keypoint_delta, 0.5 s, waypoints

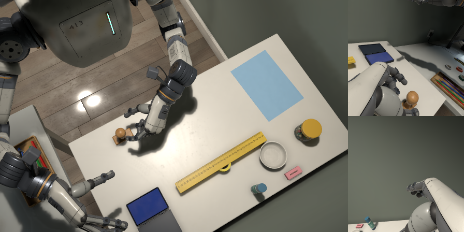R -124 733 16, 86 47 18, 30 -20 -93, 96, tips 15 -12 123, 21 106 124, 4 106 125, -13 107 122, -28 104 102. L -125 908 225, -80 59 -9, -11 0 99, 34, tips 15 -13 125, 15 -80 125, 6 -43 75, -10 -40 66, -21 -39 59. Camera 1805, 1 96 27, 100 -1 0

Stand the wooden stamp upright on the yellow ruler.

R500500500 L478529491500501504502500495t500500500i500500500m500500500r500500500l500500500
